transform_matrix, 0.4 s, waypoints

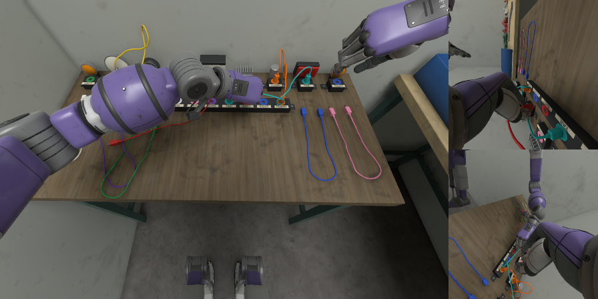R 458 -240 244, 40 5 -92, -13 99 0, 14, tips 15 26 124, 15 68 125, 6 43 74, -10 40 66. L 552 -69 86, 72 -20 -67, 27 96 0, 3, tips 16 -34 125, 16 -59 125, 7 -45 63, -10 -43 55. Base. Head 0 62. Camera 155 0 483, 47 0 -88, 0 -100 0
right matrix: -0.907 -0.132 0.400 0.458 -0.122 0.991 0.050 -0.240 -0.403 -0.004 -0.915 0.244; gripper: 0.014; thumb: 0.015 0.026 0.124; index: 0.015 0.068 0.125; middle: 0.006 0.043 0.074; ring: -0.010 0.040 0.066
left matrix: -0.645 0.266 0.717 0.552 0.180 0.964 -0.197 -0.069 -0.743 0.002 -0.669 0.086; gripper: 0.003; thumb: 0.016 -0.034 0.125; index: 0.016 -0.059 0.125; middle: 0.007 -0.045 0.063; ring: -0.010 -0.043 0.055
base: 0.000 0.000 0.000
head: 0.001 1.080

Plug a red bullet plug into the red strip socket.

right matrix: -0.907 -0.132 0.400 0.458 -0.122 0.991 0.050 -0.240 -0.403 -0.003 -0.915 0.244; middle: 0.006 0.044 0.073
left matrix: -0.661 0.250 0.708 0.564 0.173 0.968 -0.181 -0.070 -0.730 0.003 -0.683 0.076; gripper: 0.000; thumb: 0.017 -0.043 0.122; index: 0.018 -0.049 0.122; ring: -0.010 -0.042 0.056
base: -0.001 0.000 0.000
